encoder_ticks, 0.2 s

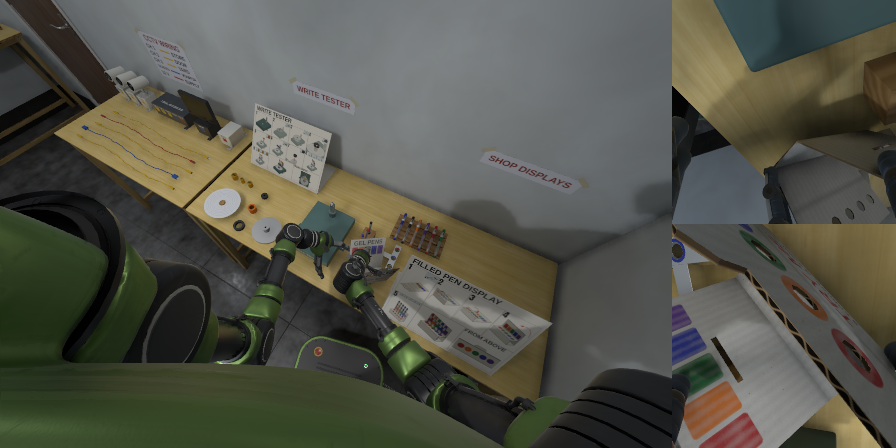R joints -47 0 78 -55 -58 -99, 453 18 91, 24 -6 -97, -95 20 -25, 126, tips 0 -76 145, 12 77 146, -12 74 147. L joints 7 -3 80 60 -65 122, 443 116 99, -14 -47 -87, 79 -58 20, 126, tips 0 76 144, 12 -74 147, -12 -74 147. Torso joints 831. Base. Camera 96 19 1020, 48 13 -87, 26 -97 0
1518,2048,2934,1417,1392,926,126,0,-76,145,12,77,146,-12,74,147,2128,2009,2957,2731,1312,3438,126,0,76,144,12,-74,147,-12,-74,147,831,0,0,2048

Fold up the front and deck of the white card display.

1521,2052,2929,1423,1395,923,126,0,-74,145,12,74,147,-12,74,147,2139,1984,2978,2762,1312,3412,126,0,75,145,12,-74,147,-12,-74,147,831,0,0,2048
